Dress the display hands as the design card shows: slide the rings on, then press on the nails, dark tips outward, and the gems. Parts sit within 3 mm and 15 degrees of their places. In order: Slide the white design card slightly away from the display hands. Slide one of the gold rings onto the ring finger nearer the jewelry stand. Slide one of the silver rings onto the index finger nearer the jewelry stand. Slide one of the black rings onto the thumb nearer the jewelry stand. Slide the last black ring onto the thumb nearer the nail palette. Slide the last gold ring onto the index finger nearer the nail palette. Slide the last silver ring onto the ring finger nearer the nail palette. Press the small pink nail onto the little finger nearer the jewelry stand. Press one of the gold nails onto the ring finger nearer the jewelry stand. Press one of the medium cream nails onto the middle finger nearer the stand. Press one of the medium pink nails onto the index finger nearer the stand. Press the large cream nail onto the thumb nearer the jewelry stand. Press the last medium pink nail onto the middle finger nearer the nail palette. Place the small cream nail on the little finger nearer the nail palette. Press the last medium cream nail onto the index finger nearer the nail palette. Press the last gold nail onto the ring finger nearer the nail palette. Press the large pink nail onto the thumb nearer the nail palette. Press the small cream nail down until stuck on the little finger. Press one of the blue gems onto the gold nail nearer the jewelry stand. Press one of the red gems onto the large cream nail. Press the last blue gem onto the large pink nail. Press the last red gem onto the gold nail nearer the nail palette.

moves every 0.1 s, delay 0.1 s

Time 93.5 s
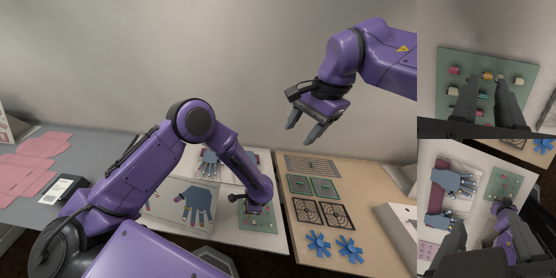C547 R565574323500600499537500407060e597527246 L542669300499600500512500599025e488550310

hold
L500500500
hold
L500502499
L500505499500501499500
L500509499
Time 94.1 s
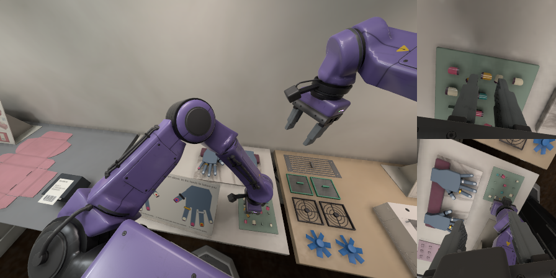C547 R565574323500600499537500407060e597527246 L542669301499600500512500599025e488550310

L500511499
L500511499
L500509500
L500506500
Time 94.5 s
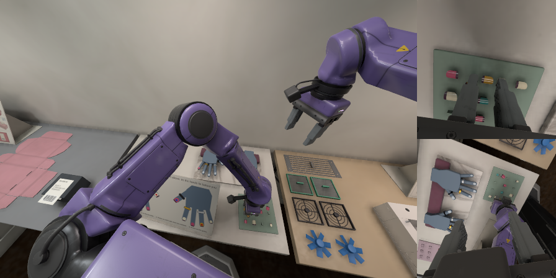C547 R565574323500600499537500407060e597527246 L542672300500600500513500599025e490552310

L500503500
hold
hold
L500500500500500500486
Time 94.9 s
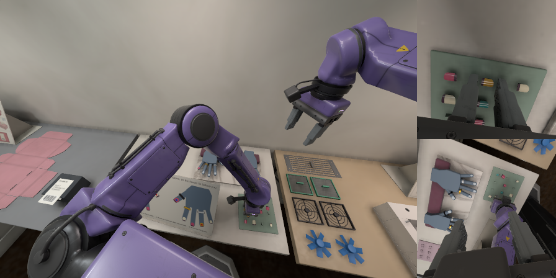C547 R565574323500600499537500407060e597527246 L542674300500600500513500599025e490553310

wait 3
L500500500500500500496
L500500500500500500505
hold
hold
L500495500
L500489500
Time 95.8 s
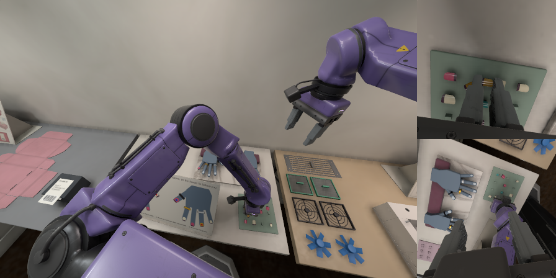C547 R565574323500600499537500407060e597527246 L542674300500600500513500599014e490553310

L500480500
L499471500500501500500e487481502
L497455502501502500500e479471501
L495440504502503499500e471462500
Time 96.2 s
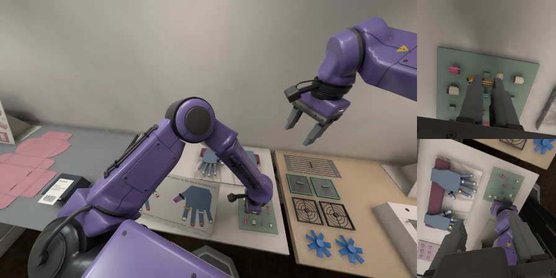C547 R565574323500600499537500407060e597527246 L542666300500600500513500599014e488549310

L490431509503503499500e463457498
L485429513503504500500e456459499
L474437521502504500500
L465447530502504500500
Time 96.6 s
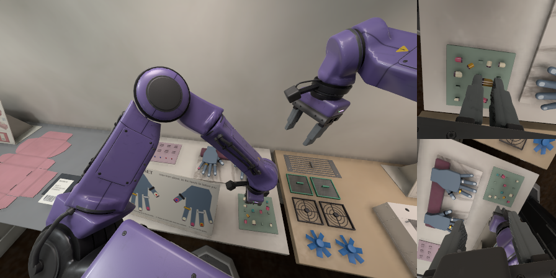C547 R565574323500600499537500407060e597527246 L538643304502600504517496598014e476535310

L454466540502503500500
L448482546503503501500e441492510
L443494549503504501500
L443500549503504500500
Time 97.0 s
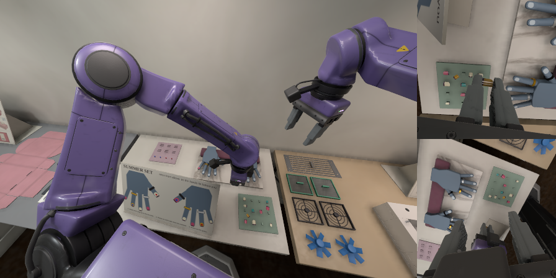C547 R565574323500600500537500407060e597527246 L523632317503600506521493598014e456528312

L443506550503504500500
L445513548503503500500e449514508
L451529542503503500500e462521511
L459544535503503500500e476526515
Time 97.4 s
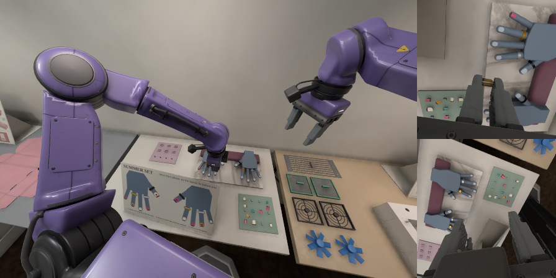C547 R565574323500600500537500407060e597527246 L504634334504599509526490596014e437530315

L471557524503504500500e495528517
L483557515503504500500e507526518
L492547506e512521515
L497532502502502500500e511515510
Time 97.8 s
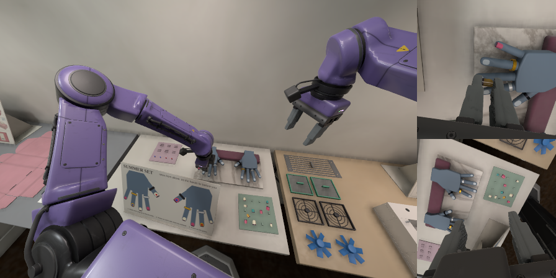C547 R565574323500600499537499407060e597527246 L495652341504599512530487595014e432539320

L499517500e506508505
L499508500e503504502
hold
hold
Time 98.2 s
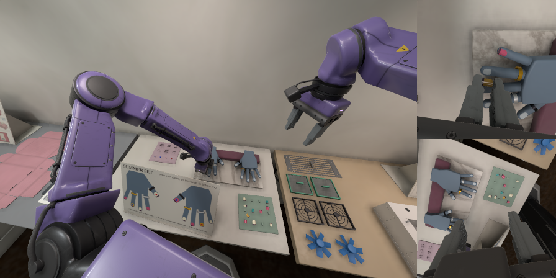C547 R565574323500600499537500407060e597527246 L494658342505599513531486594014e434543323

L500500500
L500500500
L498503501
L496507502
L495510502499499500500
L497511501
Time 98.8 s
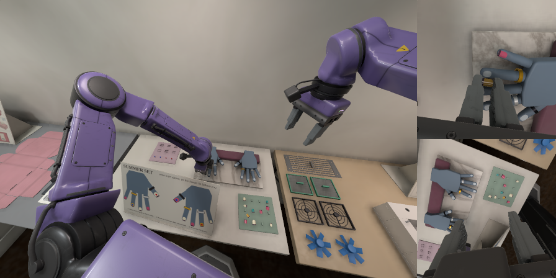C547 R565574323500600499537500407060e597527246 L494659342505599513531486594014e434544323

L499508501
L500506500
hold
hold
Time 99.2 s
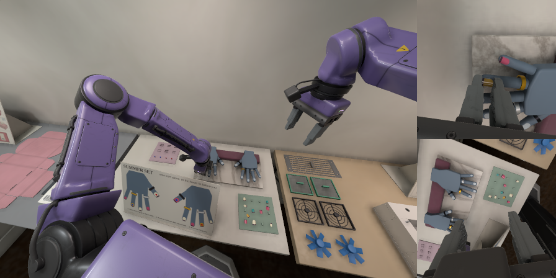C547 R565574323500600499537499407060e597527246 L493662342505599513530487594014e435545324

hold
L499500500500500500510
L500500500500500500505
hold
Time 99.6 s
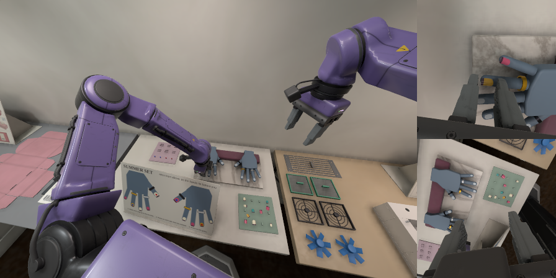C547 R565574323500600499537500407060e597527246 L493662342505599513530487594024e435545324

L500500500
L500499500
L500496500
L499493500
L497493499496500502500
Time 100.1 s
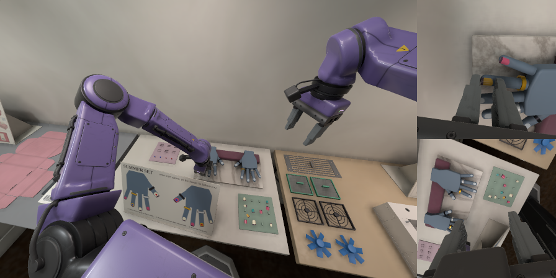C547 R565574323500600499537500407060e597527246 L493662342505599513530487594019e435545324

L495496498492500503500
L496499499490500504500
L498501500490500503481
L500502500493500502500
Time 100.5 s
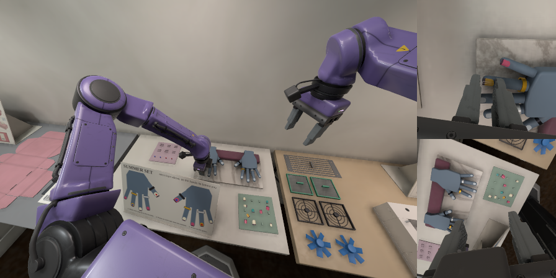C547 R565574323500600500537500407060e597527246 L492660342501600504530495595019e434546324

L500503500
L500504499
L500504500
L500505500
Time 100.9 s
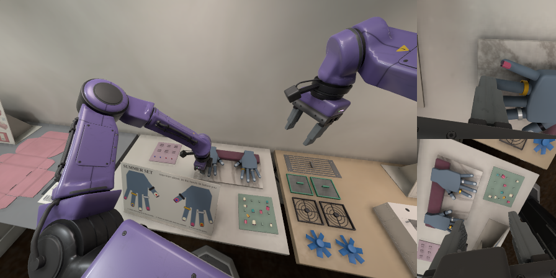C547 R565574323500600499537500407060e597527246 L492661342500600500530500595000e433548325

L500507500
hold
hold
L500506500
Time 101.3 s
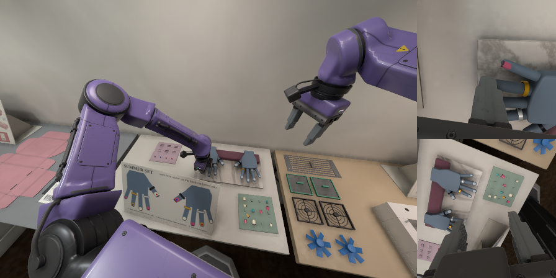C547 R565574323500600500537500407060e597527247 L492662343500600500530500595000e434549326

hold
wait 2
L500500500
L501493499
L506486497e497493497
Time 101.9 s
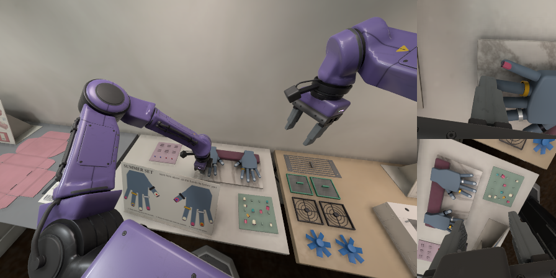C547 R565574323500600500537500407060e597527246 L492662342500600500530500595000e434548326

L514480492500499500500e503490496
L531481482500497500500e520489498
L547486472500495500525e539489498
L559491466500495500500e553490497
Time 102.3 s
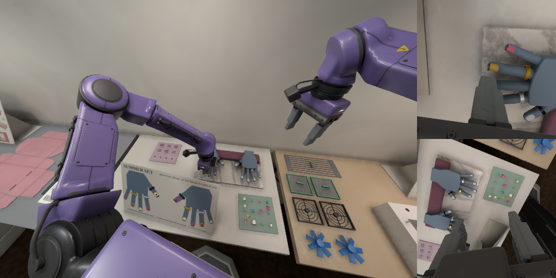C547 R565574323500600499537499407060e598527246 L498656339500600500528500596000e436546324

L564497463500495500500e558495495
L564499463500495500500e559500493
L563501462500494500500e558504490
L562505463500494499500
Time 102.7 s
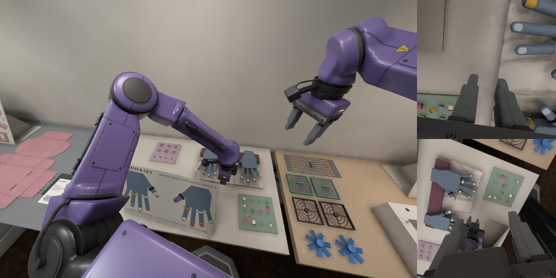C547 R565574323500600499537499407060e597527246 L519655326499600500522500598025e455543323

L560512465500494499500
L551524471500494499500
L539534478500494499500
L523534487
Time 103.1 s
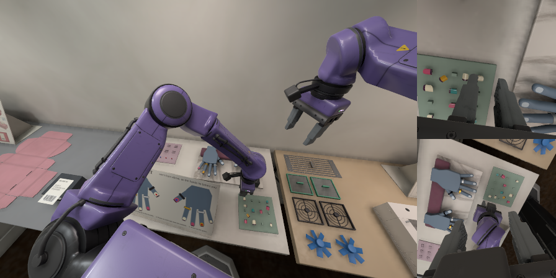C547 R565574323500600499537500407060e597527246 L539660315499600500515500599025e475547318

L511527495500497499500
L502515500e505512502
hold
hold
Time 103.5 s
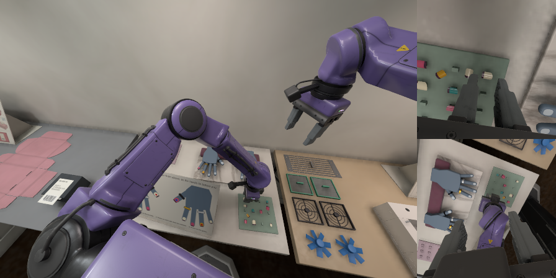C547 R565574323500600499537499407060e597527246 L543669312500600500511500599025e483555316

hold
hold
L500503500500501500500
L500507500500502500500
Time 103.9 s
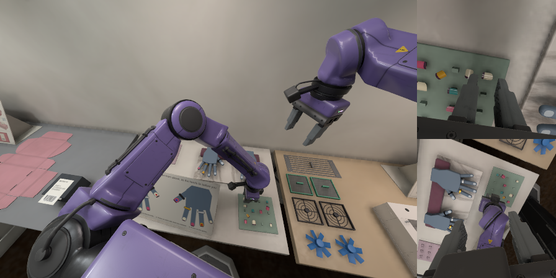C547 R565574323500600499537500407060e597527246 L543669312500600500512500599025e483555317

L500511500
L500512500
L500510500
L500507501
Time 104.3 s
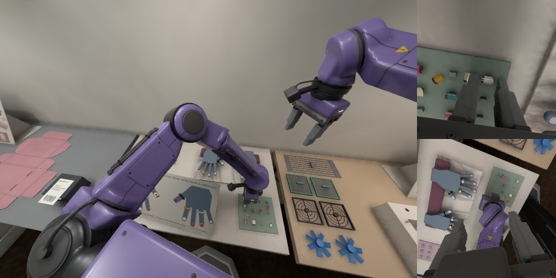C547 R565574323500600499537500407060e597527246 L543672312500600500513500599025e484558317

L500504500
hold
hold
hold
L500500500500500500486
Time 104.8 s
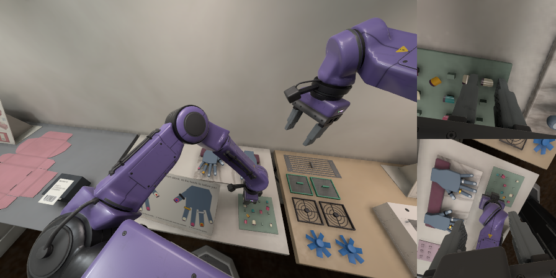C547 R565574323500600499537500407060e597527246 L543674312500600500513500599025e485559317

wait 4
L500500500500500500496
L500500500500500500505
hold
hold
L500495500
L500488500
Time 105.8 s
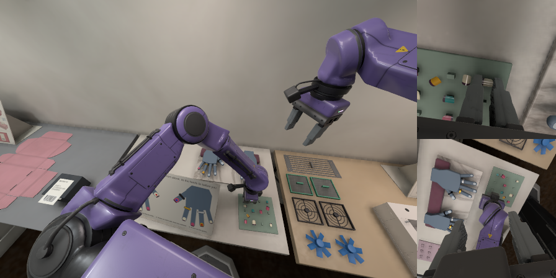C547 R565574323500600499537500407060e597527246 L543674312500600500513500599014e485559317

L499479501501500500500
L496471505
L488462519503500500500
L477457534504501500500e464470508
